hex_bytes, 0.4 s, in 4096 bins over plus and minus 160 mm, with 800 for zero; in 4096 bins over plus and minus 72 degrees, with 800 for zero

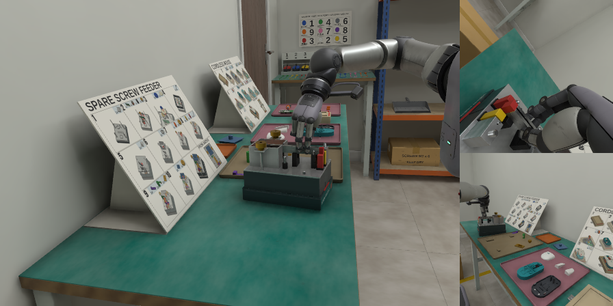R 149 249 794, -16 99 1, -48 -7 -88, 5, tips 13 29 104, 21 46 106, 6 47 105, -8 36 47. Base. Camera 369, -2 30 95, 100 6 0

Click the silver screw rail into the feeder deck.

80980C842800800800FFF800800800800800800800800800800800800800800800
